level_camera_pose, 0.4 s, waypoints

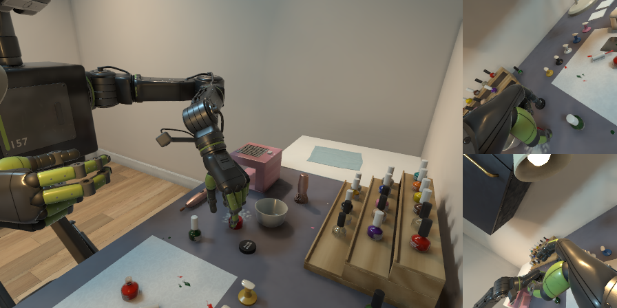R -198 159 353, 52 1 85, 85 0 -52, 54, tips 15 12 124, 24 81 125, 6 81 125, -10 40 66, -21 39 59. L -10 357 518, 0 100 -1, -63 1 78, 35, tips 15 -12 124, 15 -81 125, 6 -44 74, -10 -40 66, -22 -39 60. Camera 417, 1 38 93, 100 -2 0
R450540338552501585585500448054t500500500i500500500m500500500r500500500l500500500 L497589380500600499437501578035t500500500i500500500m500500500r500500500l500500500

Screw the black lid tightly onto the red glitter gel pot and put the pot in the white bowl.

Rl501500500 L503590388501600499409501541035m500500501r500500501
